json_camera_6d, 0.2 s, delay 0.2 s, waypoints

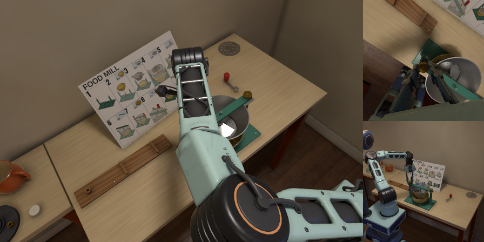R 36 31 764, 8 57 82, 5 -82 57, 28. Base. Camera 850, -8 -57 -82
{"arm": {"position": [0.036, 0.031, 0.764], "rotation": [-0.996, 0.000, 0.094, 0.054, -0.823, 0.566], "gripper": 0.028}, "base": [0.000, 0.000, 0.000]}

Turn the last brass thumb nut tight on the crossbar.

{"arm": {"position": [0.036, 0.030, 0.764], "rotation": [-0.984, -0.083, 0.158, 0.157, -0.822, 0.548], "gripper": 0.000}, "base": [0.000, 0.000, 0.000]}
